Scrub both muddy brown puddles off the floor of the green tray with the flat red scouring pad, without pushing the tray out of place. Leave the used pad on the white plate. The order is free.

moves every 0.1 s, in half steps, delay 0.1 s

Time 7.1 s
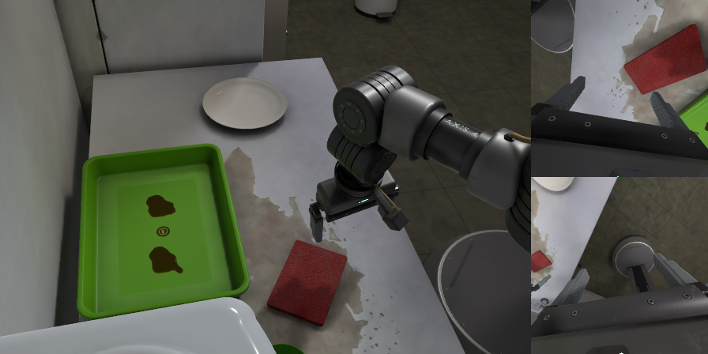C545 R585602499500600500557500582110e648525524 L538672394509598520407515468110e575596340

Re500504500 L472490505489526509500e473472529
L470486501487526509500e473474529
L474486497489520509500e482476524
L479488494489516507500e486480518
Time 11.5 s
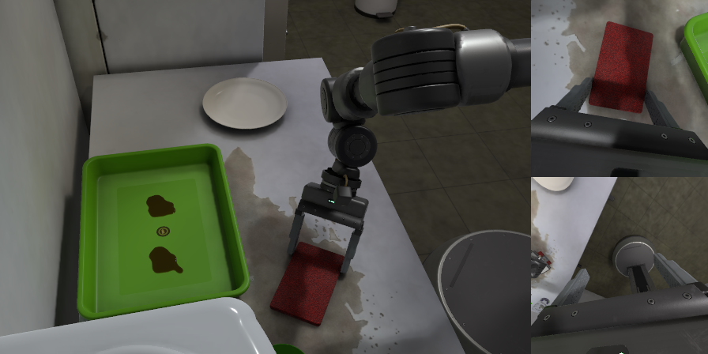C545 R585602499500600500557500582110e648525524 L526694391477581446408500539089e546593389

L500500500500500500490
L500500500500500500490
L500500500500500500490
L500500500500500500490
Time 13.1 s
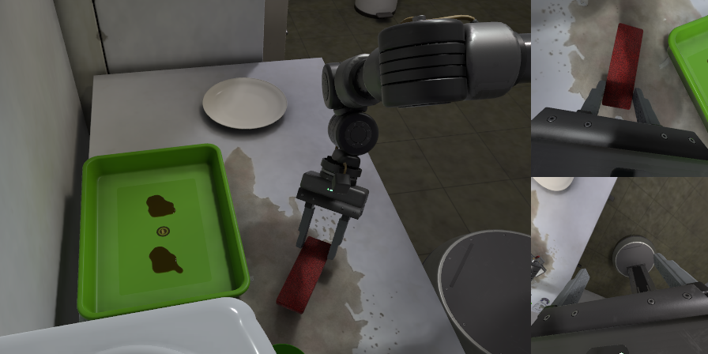C545 R585602499500600500557500582110e648526524 L524685391475581447410500544047e547588387

L428436507500530500490
L408456509498532500490
L399474510498532502500
L397488511500532502500
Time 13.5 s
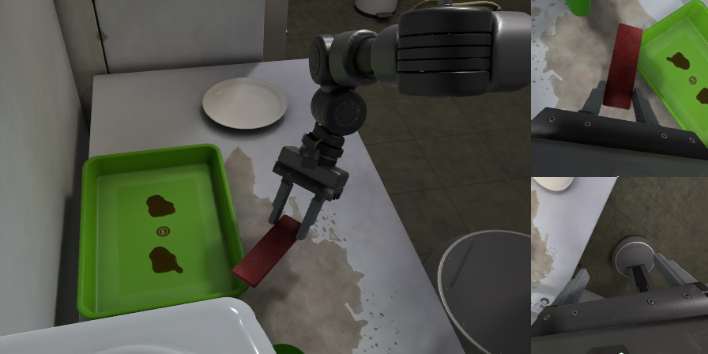C545 R585602499500600500557500582110e648526524 L509674393464581454421501562045e549580382

L395498513500534502500e501516490
L397506513500534502500e499536488
L397510513500532502500e499550488
L401516510500530502500e498548496
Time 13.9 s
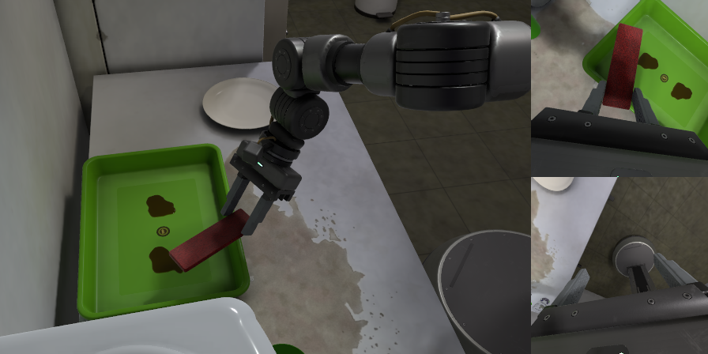C545 R585602499500600500557500582110e648526524 L487673395455581463437501578045e549583380

L408520509500528502500e493540509
L427522510500524502500
L445520508500520502500
L470512505
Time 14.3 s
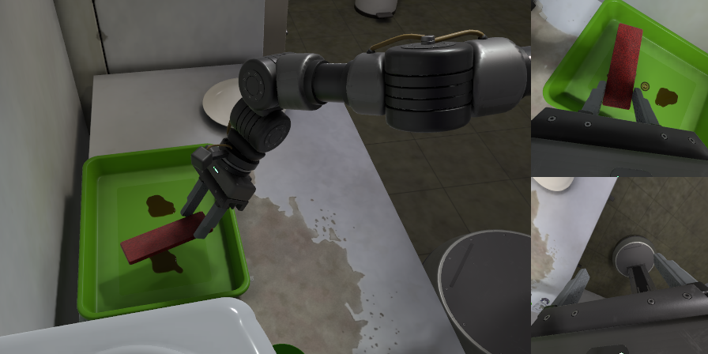C545 R585602499500600500557500582110e648525524 L470677397448581472453501588045e548592382

hold
hold
hold
hold
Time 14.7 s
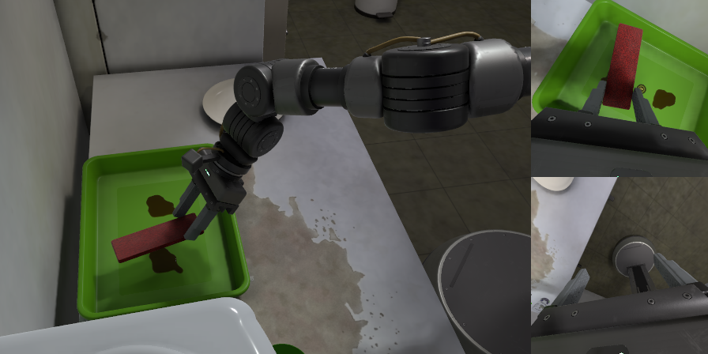C545 R585602499500600500557500582110e648525524 L467678397447581474456500590045e548593383

L500524500
L500546500
L500556500
L500548500
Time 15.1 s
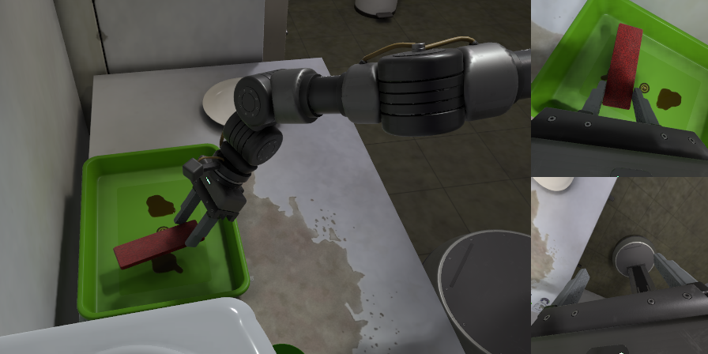C545 R585602499500600500557500582110e648525524 L467684397447581473455500589045e547596384

L502538502
L502528502
L502520500
L500516500
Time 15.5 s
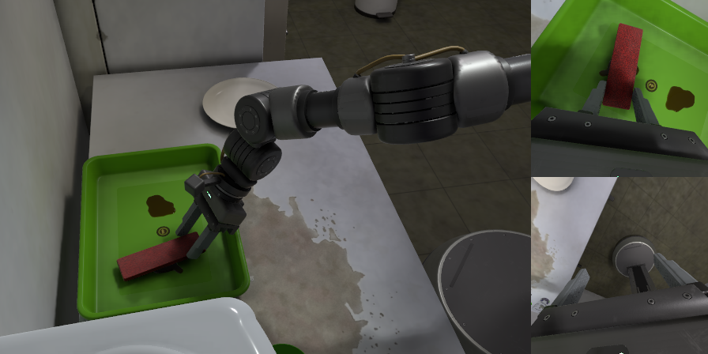C545 R585602499500600500557500582110e648525524 L467692397447581473455500590045e547601387

L500510500
L500506500
hold
hold
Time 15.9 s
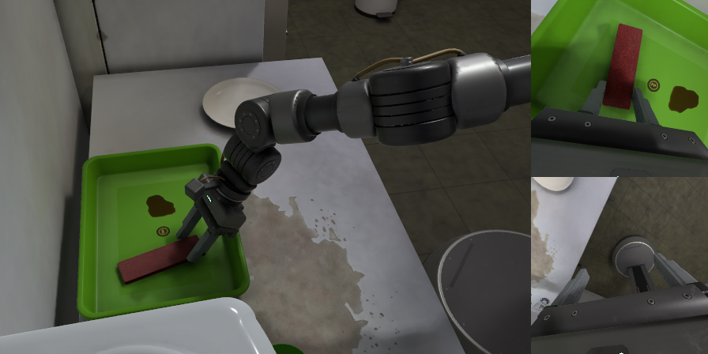C545 R585602499500600500557500582110e648525524 L467693397447581474455500589045e547602387

hold
hold
L502500500
L505500493
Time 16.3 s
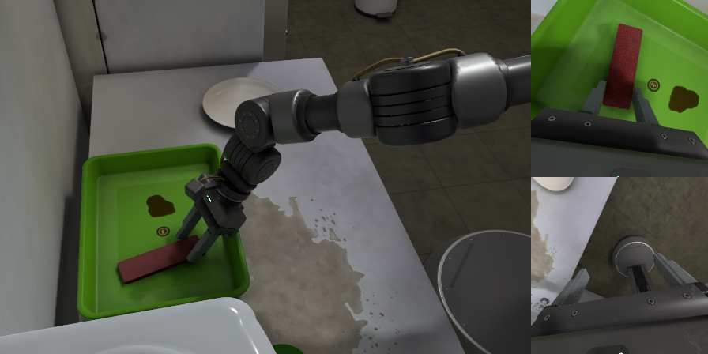C545 R585602499500600500557500582110e648525524 L467693397447581474455500590045e547602387

L509500485
L510500479
L506500481
L500500498
